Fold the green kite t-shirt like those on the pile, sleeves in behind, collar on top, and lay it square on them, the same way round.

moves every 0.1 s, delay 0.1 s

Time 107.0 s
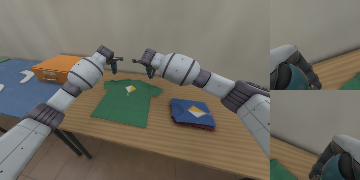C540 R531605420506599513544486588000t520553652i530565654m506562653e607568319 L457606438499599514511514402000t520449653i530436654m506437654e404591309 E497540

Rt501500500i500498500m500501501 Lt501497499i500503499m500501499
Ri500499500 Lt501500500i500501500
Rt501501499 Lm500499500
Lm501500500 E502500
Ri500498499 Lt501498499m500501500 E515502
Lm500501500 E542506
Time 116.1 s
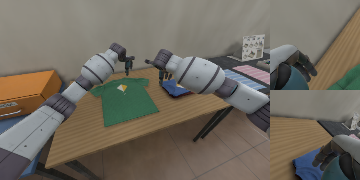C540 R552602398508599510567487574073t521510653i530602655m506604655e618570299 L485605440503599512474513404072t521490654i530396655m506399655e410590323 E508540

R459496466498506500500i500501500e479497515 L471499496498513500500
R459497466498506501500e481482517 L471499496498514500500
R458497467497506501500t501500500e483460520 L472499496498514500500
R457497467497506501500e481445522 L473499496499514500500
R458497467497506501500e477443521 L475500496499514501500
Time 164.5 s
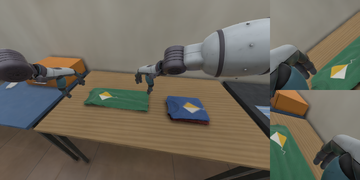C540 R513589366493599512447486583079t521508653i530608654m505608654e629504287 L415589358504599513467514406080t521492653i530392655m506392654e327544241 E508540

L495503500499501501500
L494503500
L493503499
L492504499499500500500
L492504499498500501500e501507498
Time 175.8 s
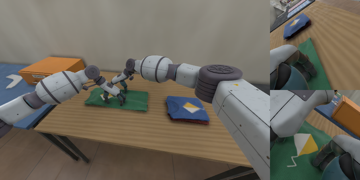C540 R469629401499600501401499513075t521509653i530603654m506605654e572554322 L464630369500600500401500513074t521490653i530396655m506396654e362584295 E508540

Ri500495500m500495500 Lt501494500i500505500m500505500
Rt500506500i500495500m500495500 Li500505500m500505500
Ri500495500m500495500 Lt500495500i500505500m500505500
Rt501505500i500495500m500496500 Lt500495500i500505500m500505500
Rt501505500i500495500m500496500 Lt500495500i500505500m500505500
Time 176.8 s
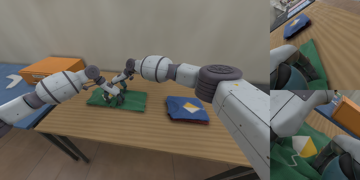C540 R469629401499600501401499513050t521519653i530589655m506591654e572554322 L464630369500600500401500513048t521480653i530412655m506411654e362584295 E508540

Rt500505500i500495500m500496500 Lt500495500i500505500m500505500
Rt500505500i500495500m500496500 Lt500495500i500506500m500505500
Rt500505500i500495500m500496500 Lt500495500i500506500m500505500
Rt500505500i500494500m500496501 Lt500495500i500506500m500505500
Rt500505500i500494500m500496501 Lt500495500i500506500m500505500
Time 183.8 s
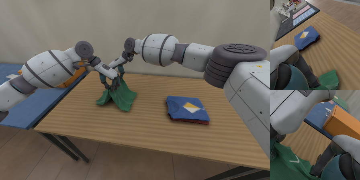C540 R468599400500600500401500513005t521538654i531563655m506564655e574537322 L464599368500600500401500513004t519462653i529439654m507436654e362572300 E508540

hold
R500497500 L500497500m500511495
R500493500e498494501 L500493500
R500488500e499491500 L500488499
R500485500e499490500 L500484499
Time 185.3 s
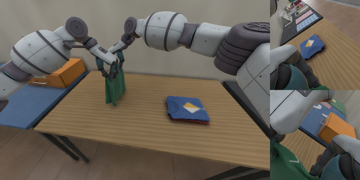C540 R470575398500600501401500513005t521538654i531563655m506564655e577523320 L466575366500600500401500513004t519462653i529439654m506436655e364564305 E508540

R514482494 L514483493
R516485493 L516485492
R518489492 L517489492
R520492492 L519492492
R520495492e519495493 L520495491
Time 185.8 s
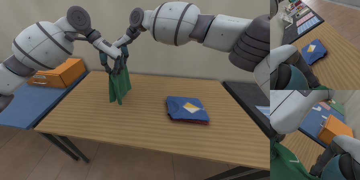C540 R478568394500600501401500513005t521538654i531563655m506564655e585519318 L474568362500600500401500513004t519462653i529439654m506436655e368562309 E508540

R521497492499500501500e521498492 L521496491500500501500
R522498491e523500491 L521498491e510496509
R522499491500500501500e524501490 L522499491500501501500
R522498492500500502500e524503490 L522498491500501502500
R523500492500500502500e524505490 L521499491500500502500
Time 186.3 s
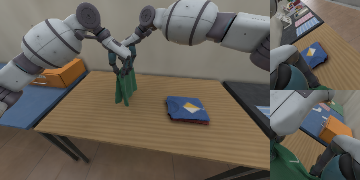C540 R490566389498600501401497513005t521538654i531563655m506564655e599518312 L486566357497600500401497513004t519462653i529439654m506436655e375560315 E508540

R523500492500500502500e523505490 L522499492500500502500
R522499493500500502500e521503490 L521500492500500502500
R519499494500500502500e518503491 L519499493
R516500494500500502500e516504492 L516499494501500501500
R512500496e511502494 L512500495500500501500
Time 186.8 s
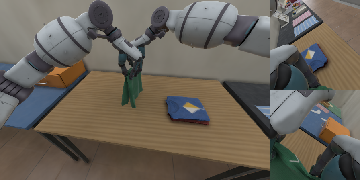C540 R500566386494600501401494513005t521538654i531563655m506564655e608520308 L495566354494600500401494513004t519462653i529439654m506436655e381559319 E508540

R509499497 L508500496500500501500
L504502498
R501498500
R500500500
hold
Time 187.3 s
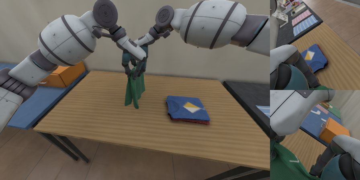C540 R503565384494600501401493513005t521538654i531563655m506564655e612520305 L499565352493600501401493513004t519462654i529439654m506437655e384558321 E508540

hold
hold
hold
hold
hold
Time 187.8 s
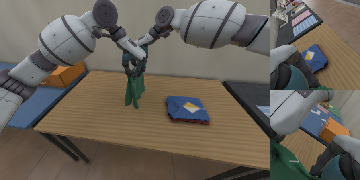C540 R503565384494600501401493513005t521538654i531563655m506564655e612520305 L499565352493600501401493513004t519462654i529439654m506436655e384558321 E508540

hold
hold
hold
hold
hold
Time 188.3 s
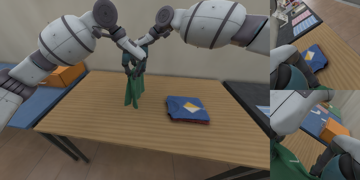C540 R503565384494600501401493513005t521538654i531563655m506564655e612520305 L499565352493600501401493513004t519462654i529439654m506436655e384558321 E508540

hold
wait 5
R504500500500500502500 L503500499500500502500
R508501499500500504500 L508500498501500503500
R514502498501500505500 L514501497501500505500
R518503497501500506500 L518502496501500507500
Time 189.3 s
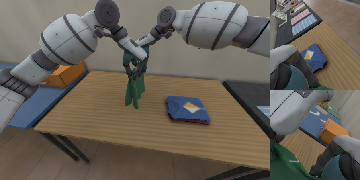C540 R504565384491600501401491514005t521538654i531563655m506564655e614521304 L500565352491600501401491513004t519462654i529439654m506436655e386558322 E508540

R522504495501500508500 L522503495501500508500
R525504495501500510500e527520483 L524503495502500509500e528486514
R526504495501500510500e527521481 L526504495501500510500e532484515
R526503495501500510500e524522482 L526503495502500510500
R526506495501500510500e524525480 L526505494501500510500
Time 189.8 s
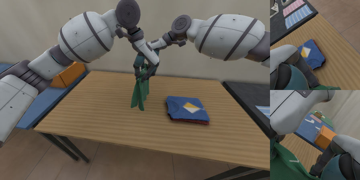C540 R515567382477597504404477513005t521538653i531563655m506564655e626531297 L510567350477597503404476513004t519462654i529439654m506437655e399553330 E508540

R526504496501500511500e523523479 L526503495502500510500
R526504495501499511500 L526504494502500510500
R526505495501499510500 L526504494502501510500
R526504495501500510500 L525503495501500510500
R525505495501500510500m501488494 L525504495501500510500
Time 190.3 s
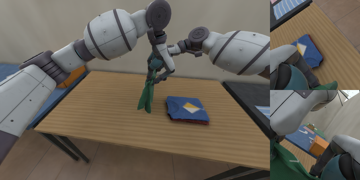C540 R528569380459591506410459512005t521539653i531563655m506564655e638544287 L523570347459591505410459512004t519462654i529439654m506437655e418547336 E508540

R525505495501500510500e515520481 L526504494502500510500e536479506
R524505495501500510500 L526504494502500509500e531470504
R522504496501500509500e509523484 L522502495502500508500e529473503
R519503496501500508500e505527487 L518502496501500507500e526478502
R514503498501499506500e502524491 L514503497501500505500e520481500
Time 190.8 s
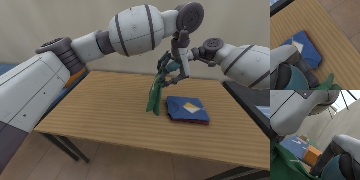C540 R540571377444583508418444511005t521539653i531564655m506564655e645555277 L535571345444582507418443511004t519462654i529440654m506437654e436535339 E508540

R510502499500500504500e501517494 L510502499501500504500e513482499
R504501500500500502500 L505501499
R501501500
hold
hold
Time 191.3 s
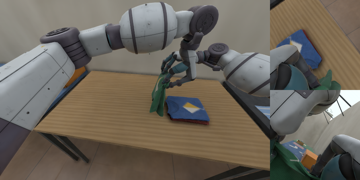C540 R544572376439579509422439511005t521539653i531564655m506564655e646563274 L540572344439579508422438511003t519462654i529440654m506437654e443529339 E508540

R500500500
hold
hold
hold
hold
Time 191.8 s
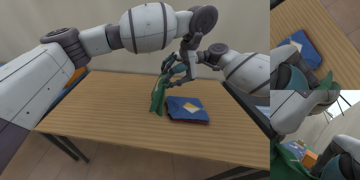C540 R544572376439579509422439511005t521539653i531564655m506564655e646562274 L540572344439579508422438511003t519462654i529440654m506437654e443529339 E508540

hold
hold
hold
hold
hold
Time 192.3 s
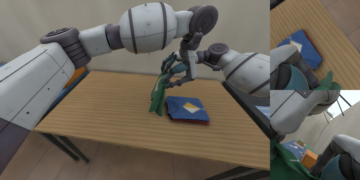C540 R544572376439579509422439511005t521539653i531564655m506564655e646562274 L540572344439579508422438511003t519462654i529440654m506437654e443529339 E508540

hold
hold
hold
hold
R499500500 L498500500 B500499500
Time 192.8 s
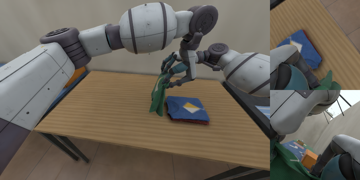C540 R544572376439579509422439511005t521539653i531564655m506564655e646562274 L540572344439579508422438511003t519462654i529440654m506437654e443529339 E508540

R497500501 L497500500 B500497500
R495500501 L495500500 B500495500
R494500501 L494500501 B500493500
R492500501 L492500501 B500492500
R490500501 L490499501 B500490500
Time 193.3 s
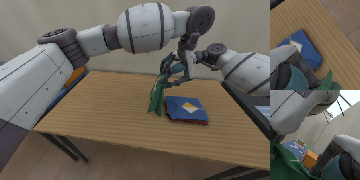C540 R542572377439579509422439511005t521539653i531564655m506564655e645563275 L537572344439579508422439511003t519462654i529440654m506437654e440529339 E508540

R488500502 L488499501 B500489500
R487500502 L487500502 B500487500
R487500502e495499507 L487500502 B500486500
R486500502e495498507 L486500502 B500485500
R485499502e495498507 L485499502 B500484500
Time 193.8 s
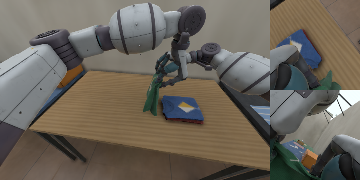C540 R535572378439579508422439511005t521539653i531564655m506564655e642563278 L531572345439579508422439511003t519462654i529440654m506437654e434530338 E508540

R483500502 L483499502 B500484500
R483500502 L483500502 B500484500
R483500502 L483500502e482497497 B500483500
R483500502 L483500502e483497497 B500483500
R484499503 L484499502 B500483500
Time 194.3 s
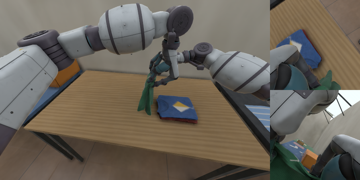C540 R525572379439579508422439511005t521539653i531564655m506564655e639563282 L521572347439579508422439511003t519462654i529440654m506437654e424530337 E508540

R485500503 L484500502 B500484500
R484499503 L484499503 B500484500
R484500502e494500506 L485500502 B500485500
R486500502e494498507 L486500501 B500486500
R489499502e495498506 L488500501 B500488500
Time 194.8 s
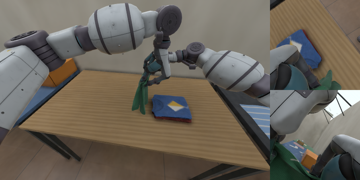C540 R518572380439579508422439511005t521539653i531564655m506564655e635563286 L514572348439579508422439511003t519462654i529440654m506437654e418531336 E508540

R489501501e495500505 L489500501 B500489500
R490501501e496500504 L490500502 B500490500
R491500501 L491499501 B500492501
R494500501 L494500500 B500494501
R495499501 L495499500 B500495500
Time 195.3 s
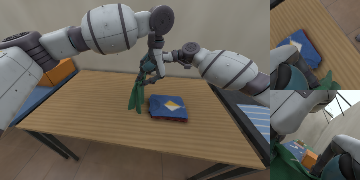C540 R513572381439579509422439511005t521539653i531564655m506564655e633562289 L508572348439579508422438511003t519462654i529440654m506437654e412531334 E508540

L496500501
hold
hold
R499500500
hold
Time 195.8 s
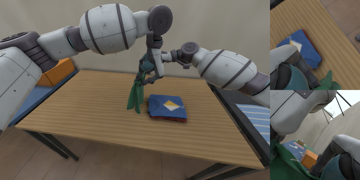C540 R512572381439579509422439511005t521539653i531564655m506564655e633562289 L507572349439579508422438511003t519462654i529440654m506437654e412531334 E508540

R500500500
hold
hold
hold
hold
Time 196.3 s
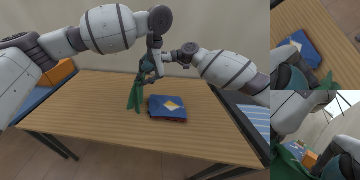C540 R512572381439579509422439511005t521539653i531564655m506564655e633562289 L507572349439579508422438511003t519462654i529440654m506437654e412531334 E508540

hold
hold
hold
hold
hold
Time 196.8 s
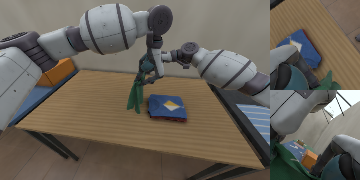C540 R512572381439579509422439511005t521539653i531564655m506564655e633562289 L507572349439579508422438511003t519462654i529440654m506437654e412531334 E508540

R503501500 L503501500
R506502500 L506502500
R510504500 L509504499
R512505499 L512504499
R515506499 L516505499
R518505499 L518506499
